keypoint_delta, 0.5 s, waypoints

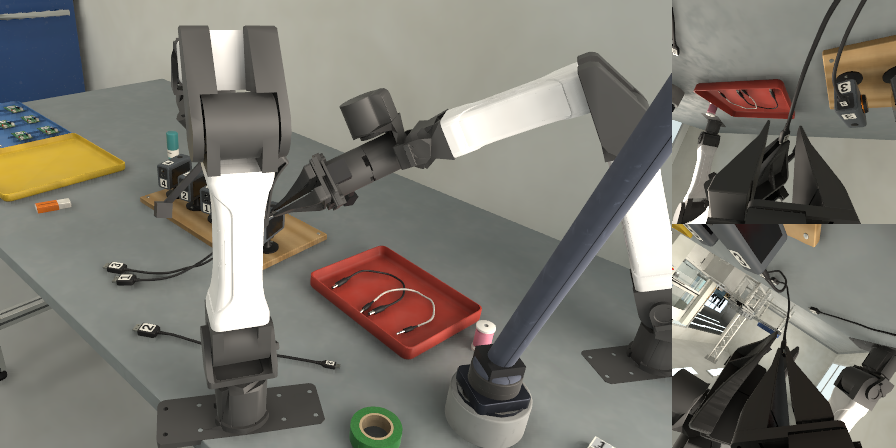R -58 424 804, -87 40 -27, 49 71 -50, 5. L -88 430 792, 62 77 18, -29 0 96, 32. Camera 563, 3 48 88, 100 -7 0

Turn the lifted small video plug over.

R501501499509524509493482496 L501499499498501502498502502
